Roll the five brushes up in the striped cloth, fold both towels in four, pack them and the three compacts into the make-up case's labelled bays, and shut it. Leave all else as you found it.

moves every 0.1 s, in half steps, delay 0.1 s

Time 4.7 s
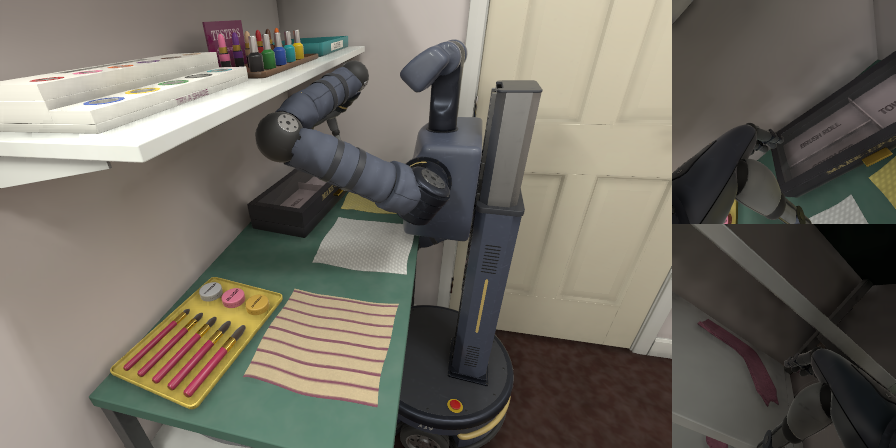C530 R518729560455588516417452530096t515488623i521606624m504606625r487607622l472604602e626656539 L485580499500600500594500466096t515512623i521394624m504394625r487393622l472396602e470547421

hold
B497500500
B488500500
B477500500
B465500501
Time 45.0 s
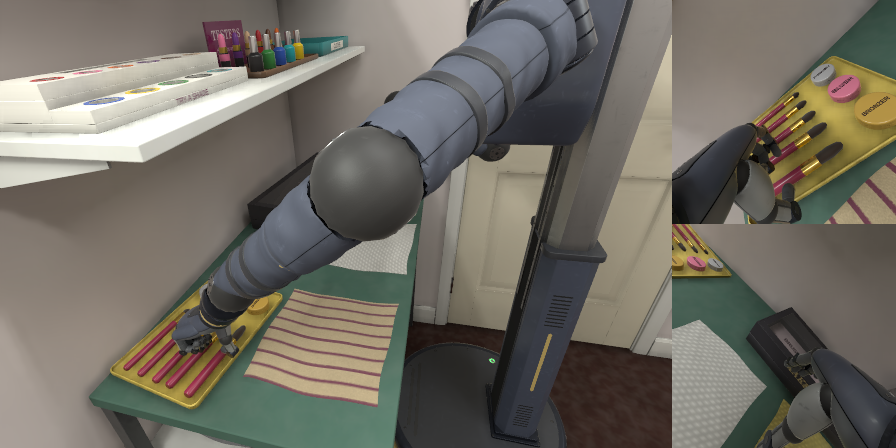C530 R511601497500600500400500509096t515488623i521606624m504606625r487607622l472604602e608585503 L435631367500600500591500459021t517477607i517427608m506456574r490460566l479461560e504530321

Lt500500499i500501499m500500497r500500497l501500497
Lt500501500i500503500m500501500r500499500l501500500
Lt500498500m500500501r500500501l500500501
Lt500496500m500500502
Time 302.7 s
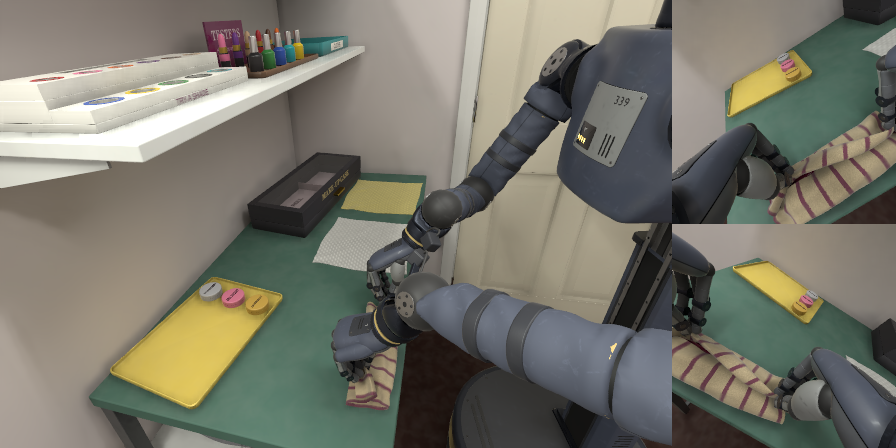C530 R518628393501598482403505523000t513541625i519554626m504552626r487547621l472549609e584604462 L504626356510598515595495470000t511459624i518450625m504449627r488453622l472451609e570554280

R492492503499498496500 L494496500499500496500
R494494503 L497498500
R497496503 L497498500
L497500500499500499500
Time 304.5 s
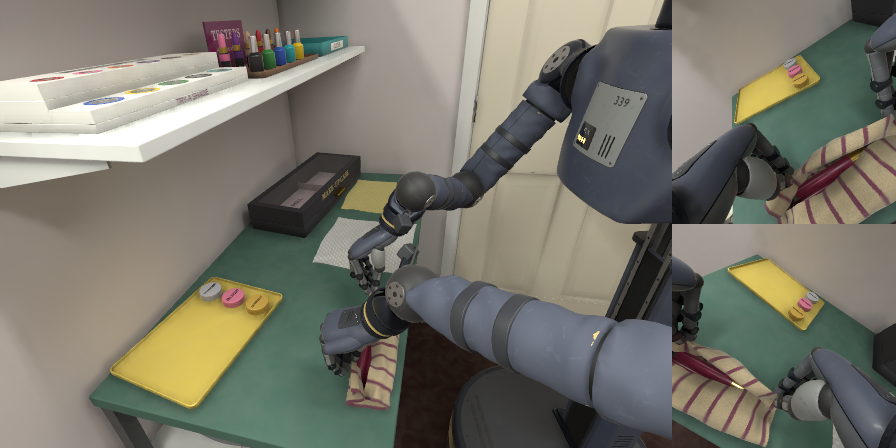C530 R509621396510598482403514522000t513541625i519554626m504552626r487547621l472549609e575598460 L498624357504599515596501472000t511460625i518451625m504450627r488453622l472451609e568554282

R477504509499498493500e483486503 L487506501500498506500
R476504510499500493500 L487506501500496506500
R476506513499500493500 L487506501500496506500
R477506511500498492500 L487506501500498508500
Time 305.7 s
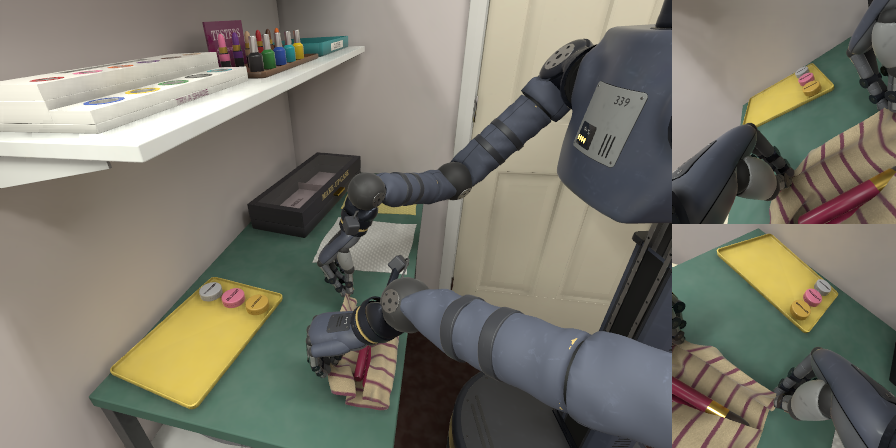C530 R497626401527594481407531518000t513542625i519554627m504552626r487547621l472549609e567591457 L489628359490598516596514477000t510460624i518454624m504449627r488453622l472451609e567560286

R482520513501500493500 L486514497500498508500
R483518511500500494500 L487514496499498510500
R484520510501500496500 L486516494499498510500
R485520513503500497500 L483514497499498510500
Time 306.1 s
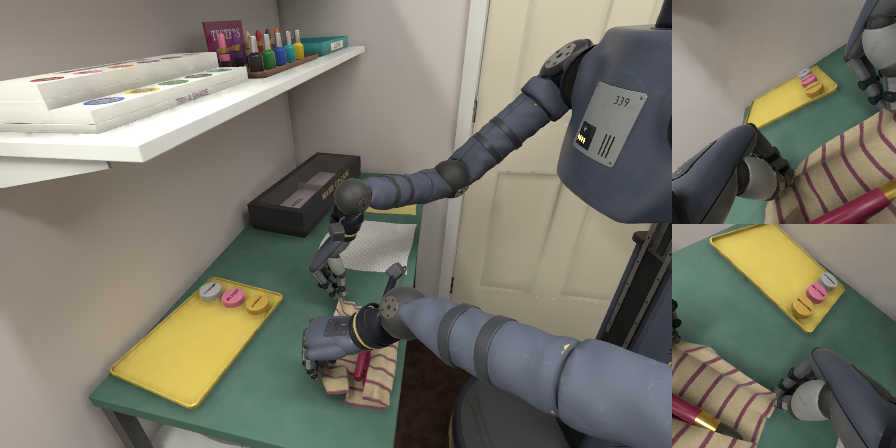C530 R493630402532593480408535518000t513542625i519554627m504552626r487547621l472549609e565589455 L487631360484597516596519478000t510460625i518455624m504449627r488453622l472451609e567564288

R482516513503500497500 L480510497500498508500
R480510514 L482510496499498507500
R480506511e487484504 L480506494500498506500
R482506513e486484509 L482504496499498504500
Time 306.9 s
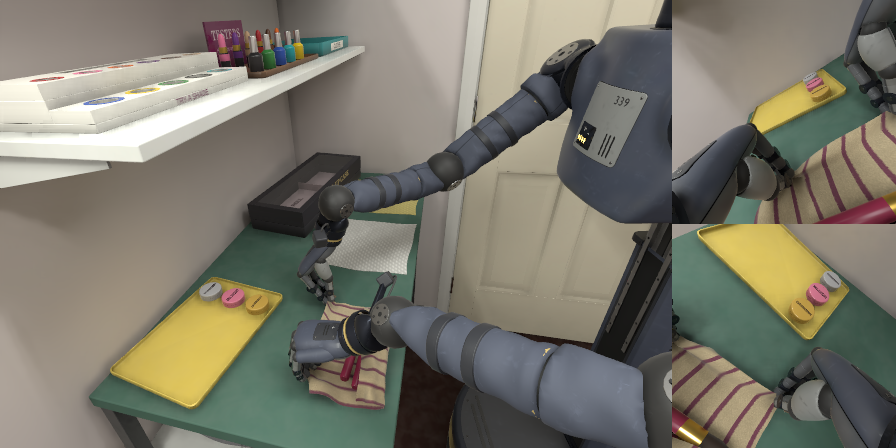C530 R487634404534592481409537518000t514542625i519554627m504552626r487547621l472549609e560583454 L479634362477596518594527479000t509461625i518455624m504449627r488455621l472451609e566569292

hold
hold
hold
hold
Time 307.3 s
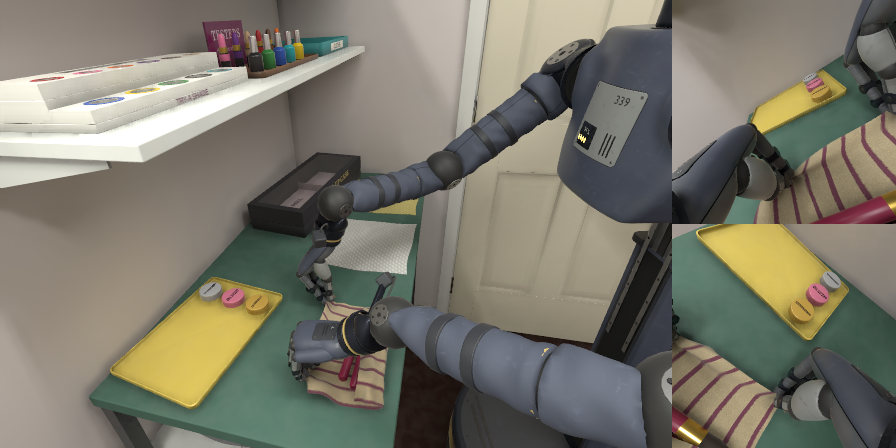C530 R487634404534592481409537518000t513542625i519554627m504552626r487547621l472549609e560583454 L479634362476596517594527480000t510461625i518455624m504449627r488455621l472451609e566569292

hold
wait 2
R500500500500500500500 L500500500500500500500
hold
hold
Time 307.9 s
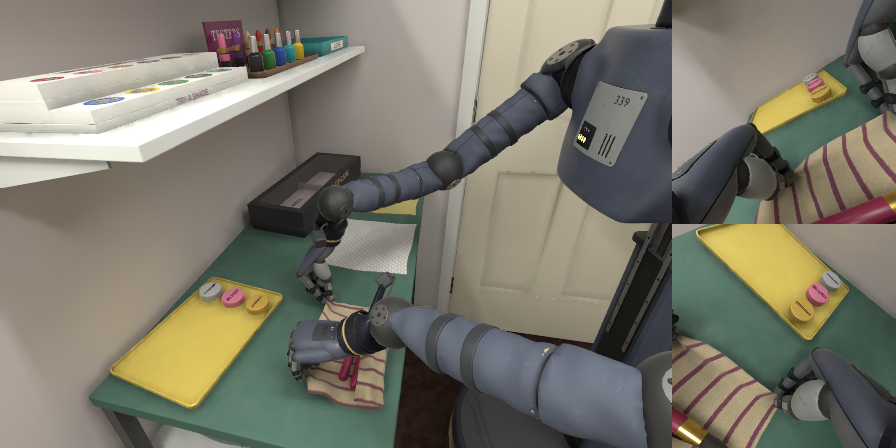C530 R487634403534592481409537518000t513542625i519554627m504552626r487547621l472549609e560583454 L479634362476596517594527480000t510460624i518456623m504449627r488455621l472451609e566569292

hold
R500500500 L500500500500500500500
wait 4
R499500507t503518493i501488496m500497498r500504501l499503501 L499500496497500500500t506482493i501505498m500505496r500496501l499497501
R500500511t502497500i502507501m499512501r499517503l496516503 L499502493496498501500t505503500i502489503m499489500r498481503l496486503
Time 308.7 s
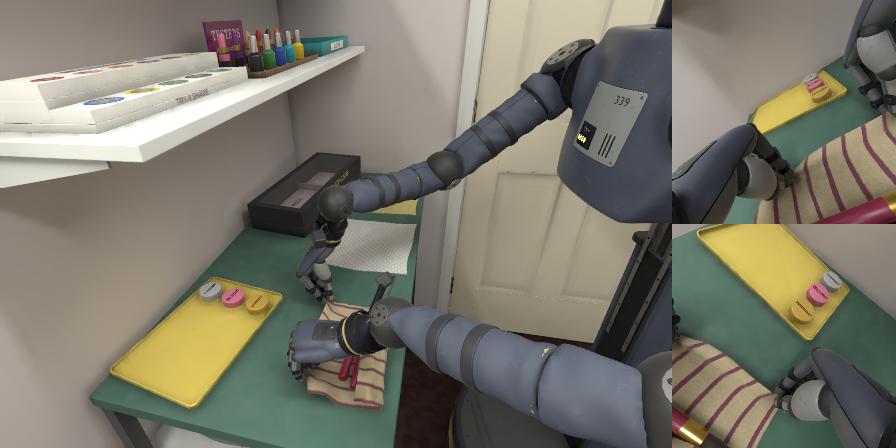C530 R487634403534592482409537518000t513542625i519554627m504552626r487547621l472549609e559583454 L479633362476596518594527480000t510460624i518456623m504449627r488455621l472451609e566569292

R499502510t502473501i502525501m500531500r498532502l498534501 L499502493t504527501i502465504m499471500r499466503l497468502
R499502507t501466500i500532500m500535500r500538500l502531500 Lt504532501i501456502m500469499r498464500l502469500
R496496501t500468499i500529498m500525499r501527498l504522498 L500496503499500499500t503532500i501465500m501478499r501477499l502476497
R494498503t500481498i499521497m500517499r501517498l503511497 L500496503499500496500t501521499i501482498m501486498r502490498l504488497
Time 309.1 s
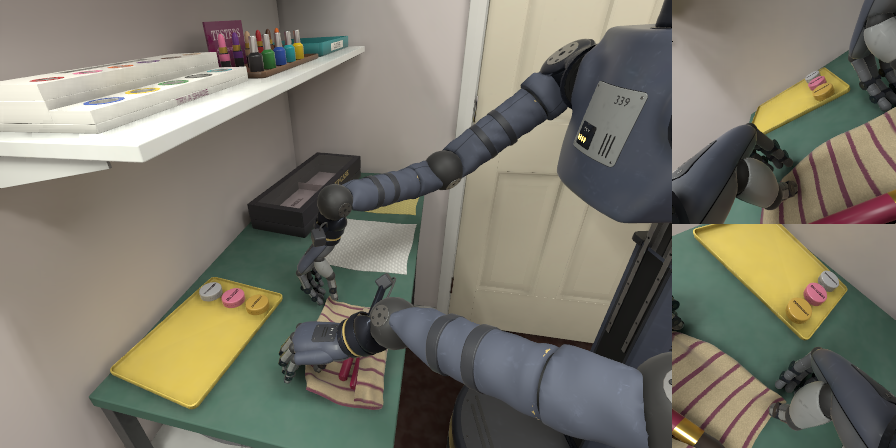C530 R486633405534592481409537518034t515523626i521571628m504574626r486573623l469578612e560583455 L479633361475596516594528480035t514477626i520429628m503425627r486425624l469423612e566569292

R490502504501502499500t500492499i500516497m500512499r501512498l501508498 L497496503499500496500t501515498i501494499r502493499l501492497
R490498504500502500500i500512497m500511499r501509498 L496492501500500494500t501510498l501493498
R496486501500502508500i500509498m500510500r501507499 L499480501500502492500
R503472497500502514500i500503499r500501500 L501468501501502487500t500498500
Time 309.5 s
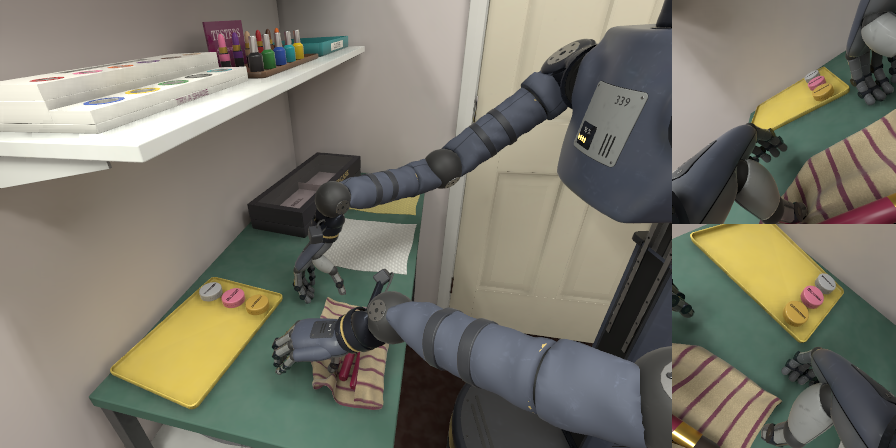C530 R485632405534592482409537519071t515505625i521593624m504589624r488592621l473589609e559582455 L479632361478596515595525480073t515499624i521411626m504412626r488412622l473412610e565567292

R507462493500502517500i500495502m500498501r500497501 L504460501500502486500t500495501
R508462491499502518500i500493502m500495501r499496501 L506462500500502486500
R518474487499502516500m500494501r500497501 L514474497501502487500
R531486480499502513500 L523486494503502492500
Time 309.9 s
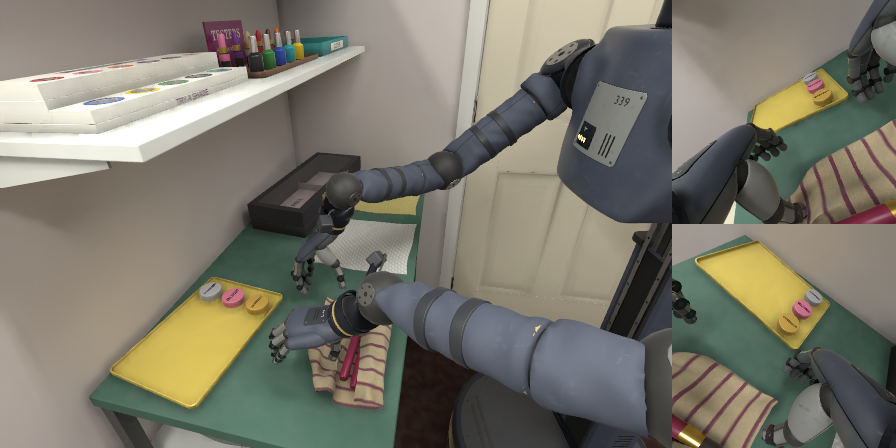C530 R485625404522596481405525521073t515504625i521592625m504593625r488592621l473590609e561585458 L480625361488598515596515479071t515497624i521411626m504411626r488411622l473409608e562560291

R537492474499500513500m500498500r500499500 L528492491503502494500
R537492474500500511500 L530492490501502493500
R537492477499502510500 L531492491503502492500
R537492477499502510500 L528492491503502492500e511482483
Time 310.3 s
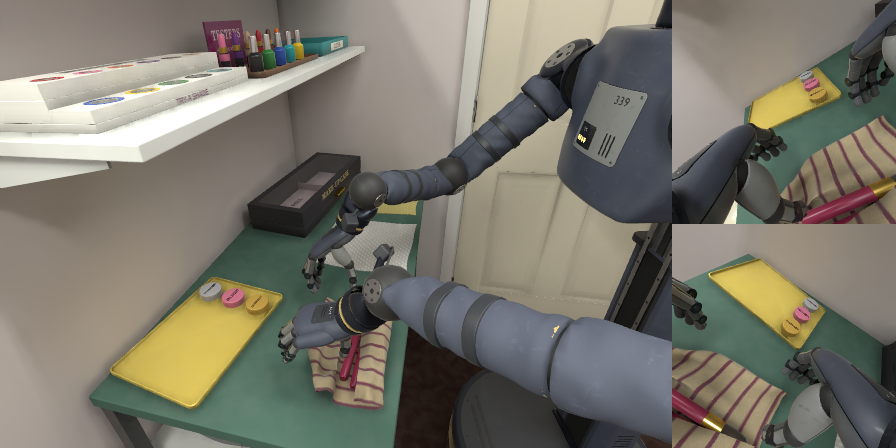C530 R492623399512597481404516521070t515504625i521590625m504589626r488590622l473590609e566590460 L486623359494598517597510477070t515496624i521411626m504411626r488411622l472409608e564557287

R537494477499502510500 L528492491503502492500e511482483
R537492474499502510500 L530490493503502494500e511482483
R537492474497502511500 L530492493503502494500e514488483
R537492474499502513500 L528492491501502493500
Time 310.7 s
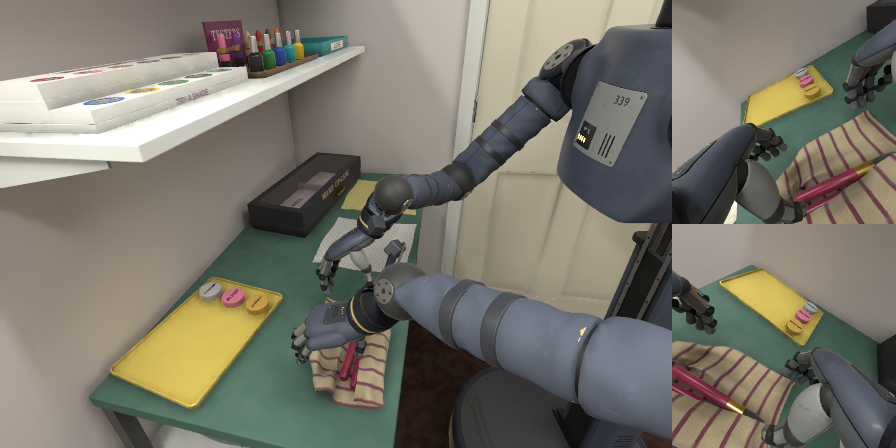C530 R499621394504598479403509523070t515504625i521590625m504589626r488590622l473590609e570594460 L492621358499598519597506476070t515496624i521411626m504411626r488411622l472409608e567554283

R538494476500502511500 L528492491503502492500
R535494476499502510500e514508497 L527492493501502493500
R521494484e506504500 L518496496501502496500
R507498496
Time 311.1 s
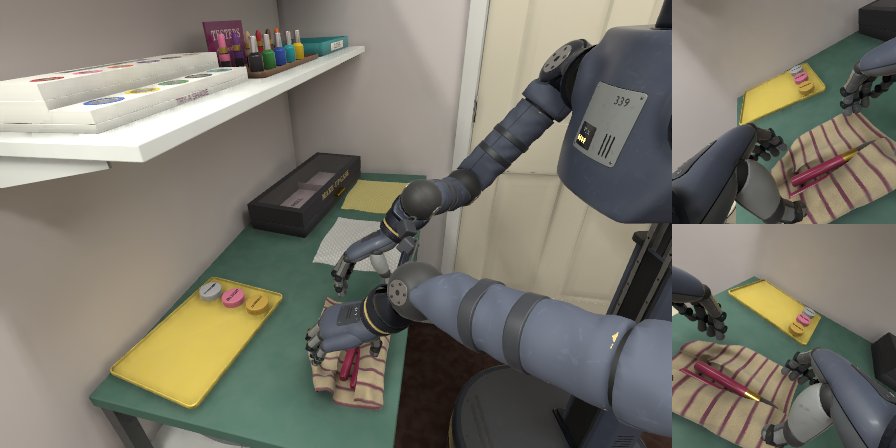C530 R507619388494597478403500524070t515504625i521590625m504589626r488590622l473590609e574597459 L499619356505598521597501475070t515496624i521411626m504411626r488411622l473409608e570551279

hold
hold
hold
hold
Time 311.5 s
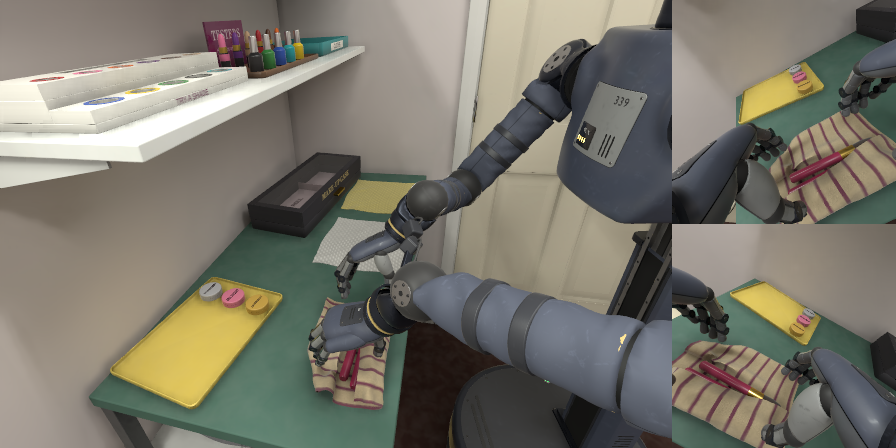C530 R507619388495597478403500525070t515504625i521590625m504589626r488590622l473590609e574597459 L499619356505598521597500475070t515496624i521411626m504411626r488411622l472409608e570551279

R506508494499500501500t500497500i500502500m500503500r500502500l500504499 L506506500503502500500t500507500i500493500m500493500r500492500l500494497
R511516489497502503500 L511514500
R515518487497504503500m500502500r500502500 L513518499503502500500
R515516487497504503500 L514516500504502501500
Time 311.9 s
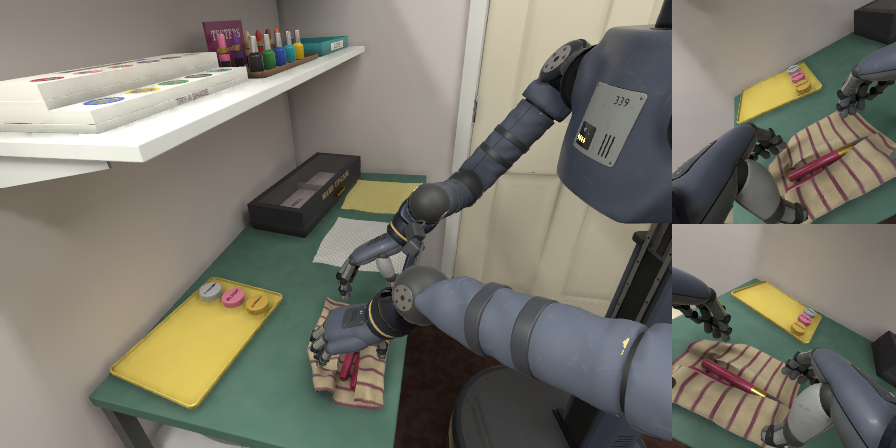C530 R509621387494597477403499525074t515503625i521591625m504591626r488591622l473593608e575598459 L500621356505597522597501474080t515501624i521406626m504406626r488405622l473407608e571552279

R514518486497502503500 L514518500506502500500m500499500
R513518487497502503500 L513518499506504500500
R507520493 L507520499
R503522497 L503522500
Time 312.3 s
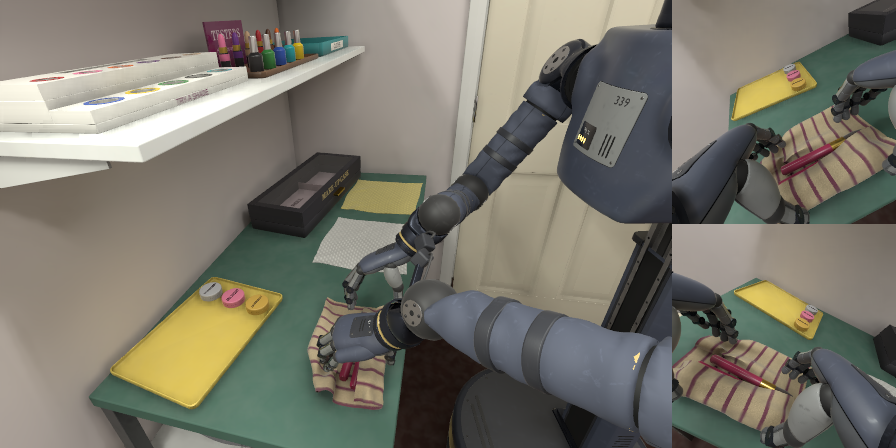C530 R511624384491597476404498527075t515502625i521592625m504592626r488592622l473594607e578601458 L503624356506597525596502472084t515503624i521404626m504404626r488403622l473406607e573553278

R500522500 L500522503
R501522501 L501522501
R501524501501500501500 L501522501
R500524500 L500522500500498503500
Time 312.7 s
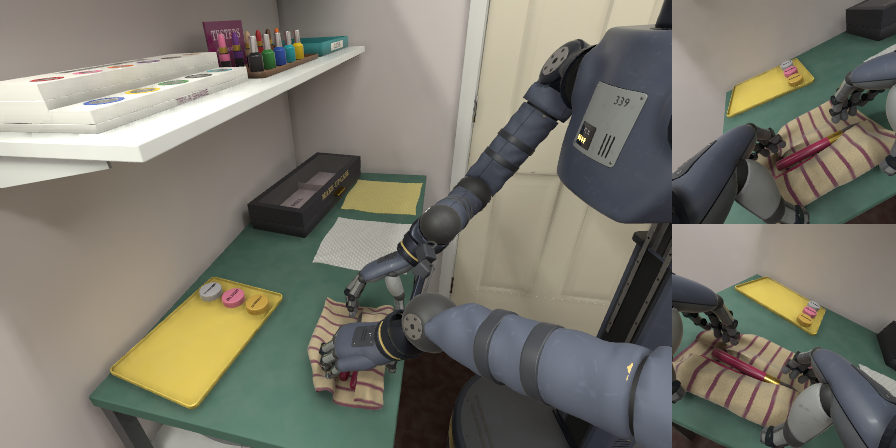C530 R512629384491597476404498527075t515502625i521592625m504592626r488592622l473594607e580602458 L503629356506597526596502471084t515503624i521404626m504404626r488403622l473406607e573555279

R500522500 L500522500
R500520500 L501520501
R500512500 L501512501
hold
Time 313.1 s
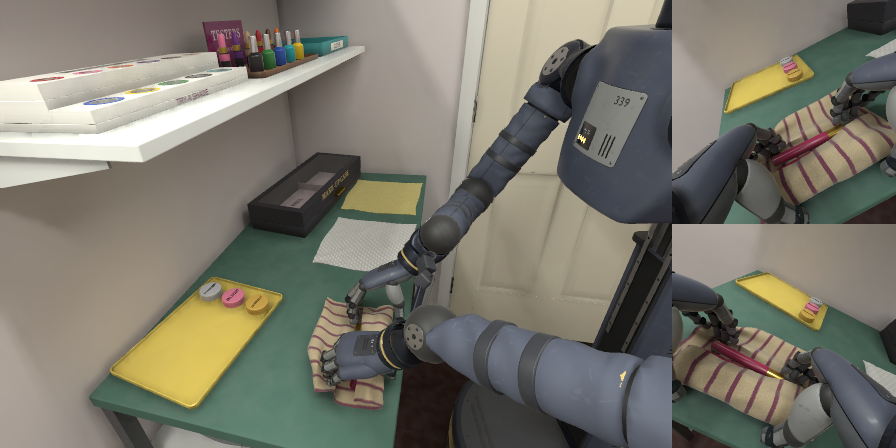C530 R512634384490597476404497527075t515502625i521592625m504592626r488592622l473594607e582603458 L503634356504597526596503472084t515503624i521404626m504404626r488403622l473406607e573558280

L500500500
hold
hold
hold
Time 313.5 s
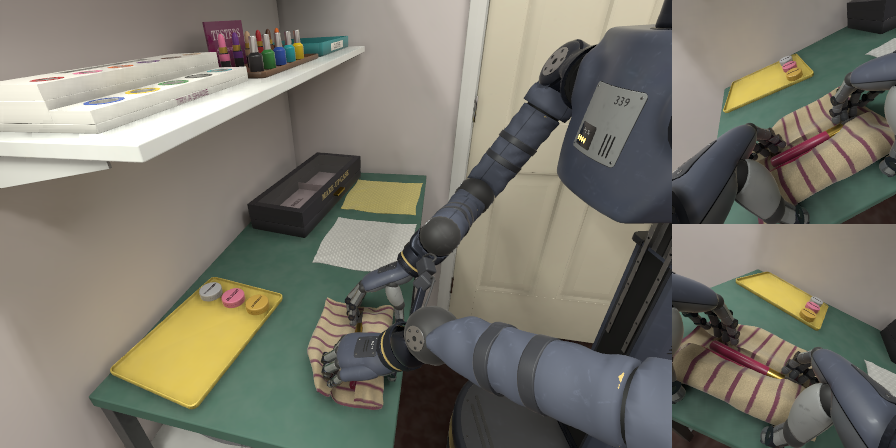C530 R512635384490597476404497527075t515502625i521592625m504592626r488592622l473594607e582603457 L504634356504597526596503472084t515503624i521404626m504404626r488403622l473406607e573559280

L500500500
hold
Rt500507500i500491500m500492500r500491500l500487502 L500500500500500497500t500491500i500507500m500508500r500507500l499509502
R500500500499500499500t500511500i500487500m500488500r500488500l500484502 L500498500499502496500t500487500i500511500m500511500r500511500l499513502
